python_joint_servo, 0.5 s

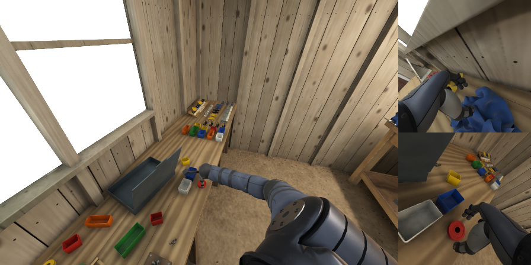R joints 21 47 -36 76 16 -56 69, 549 -463 898, 0 0 -100, 76 -65 0, 66, tips 15 6 124, 24 87 125, 6 87 126, -10 40 65, -22 38 59. L joints 75 84 -120 85 33 -52 126, 385 690 978, 9 10 -99, -13 -98 -12, 50, tips 15 -15 124, 23 -79 126, 7 -80 125, -10 -40 66, -21 -39 60. Torso joints 901. Base. Head -41 33. Camera 117 -58 1632, 63 -55 -55, -66 -75 0
right.servo_j([0.361, 0.817, -0.630, 1.329, 0.284, -0.977, 1.206])
right.gripper.move(0.066)
right.move_thumb(0.015, 0.006, 0.124)
right.move_index(0.024, 0.087, 0.125)
right.move_middle(0.006, 0.087, 0.126)
right.move_ring(-0.010, 0.040, 0.065)
right.move_little(-0.022, 0.038, 0.059)
left.servo_j([1.310, 1.461, -2.102, 1.484, 0.585, -0.909, 2.195])
left.gripper.move(0.050)
left.move_thumb(0.015, -0.015, 0.124)
left.move_index(0.023, -0.079, 0.126)
left.move_middle(0.007, -0.080, 0.125)
left.move_ring(-0.010, -0.040, 0.066)
left.move_little(-0.021, -0.039, 0.060)
torso.move(0.901)
base.move(0.000, 0.000, 0.000)
head.move(-0.721, 0.582)

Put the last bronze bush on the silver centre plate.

right.move_middle(0.006, 0.088, 0.126)
right.move_little(-0.021, 0.038, 0.059)
left.servo_j([1.160, 1.280, -2.116, 1.243, 0.503, -0.715, 2.373])
left.move_thumb(0.015, -0.014, 0.124)
head.move(-0.720, 0.583)
